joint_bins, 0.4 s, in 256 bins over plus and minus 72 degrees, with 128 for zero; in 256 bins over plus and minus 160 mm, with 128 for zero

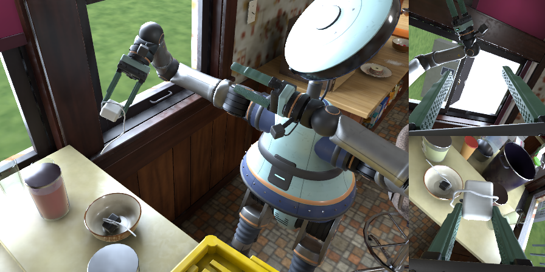R joints 117 83 -67 110 -86 88 -12, 435 -381 281, 77 13 -63, 48 -77 42, 44. L joints 122 38 -78 129 -140 13 -155, 260 -110 397, 10 -99 12, 43 15 89, 80. Torso joints 370. Camera 877 298 792, -61 -50 -61, -65 76 3

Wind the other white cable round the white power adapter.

132 116 109 116 92 146 165 109 128 128 128 128 128 128 128 255 128
